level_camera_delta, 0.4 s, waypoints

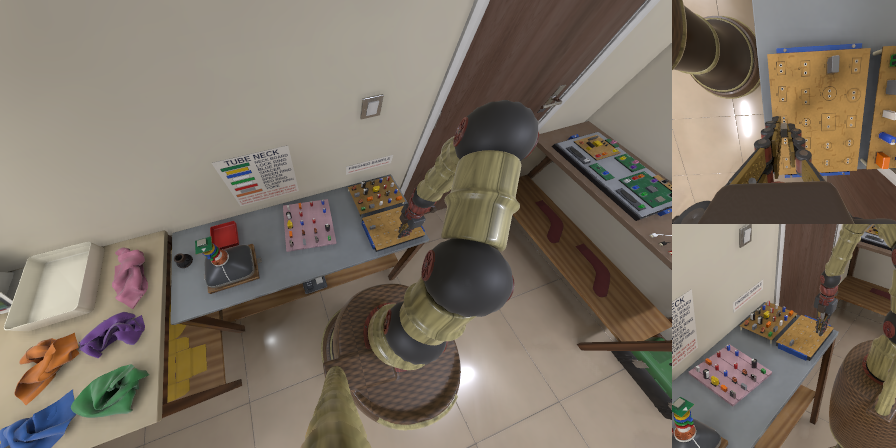R 301 908 459, -2 100 0, -31 -1 95, 9. Camera 999, 0 88 48, 100 0 0

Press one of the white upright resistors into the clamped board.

R502524500500499499492
